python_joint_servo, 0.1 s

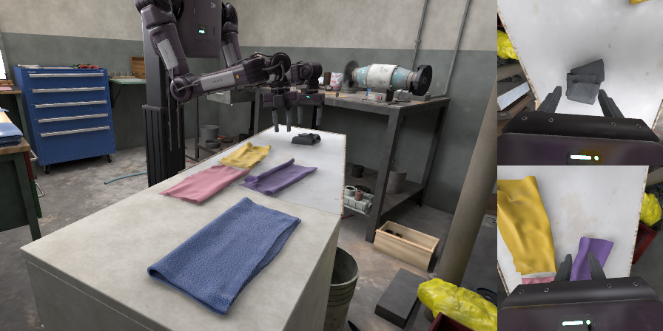R joints 17 -6 -2 93 -31 -102 -67, 543 -141 927, 15 0 -99, 97 17 15, 31. L joints 18 -6 3 86 -31 -102 -67, 542 171 898, 6 0 -100, -99 10 -6, 71. Torso joints 815. Base. Camera 910 -1108 1160, -42 84 -34, 88 46 4
right.servo_j([0.289, -0.111, -0.035, 1.615, -0.540, -1.783, -1.166])
right.gripper.move(0.031)
left.servo_j([0.315, -0.101, 0.051, 1.508, -0.538, -1.787, -1.164])
left.gripper.move(0.071)
torso.move(0.815)
base.move(0.000, 0.000, 0.000)

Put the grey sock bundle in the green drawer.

left.servo_j([0.326, -0.095, 0.092, 1.467, -0.559, -1.791, -1.215])
left.gripper.move(0.108)
